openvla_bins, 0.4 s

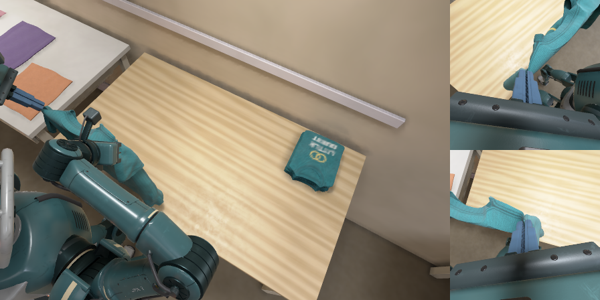R -294 -7 661, 2 -12 99, 100 8 -1, 3. L -531 -127 719, 54 38 75, 3 88 -47, 2. Base. Camera 1844, 3 -46 -89

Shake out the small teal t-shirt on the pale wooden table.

145 115 174 131 130 130 6 145 116 174 129 126 117 4 128 128 128
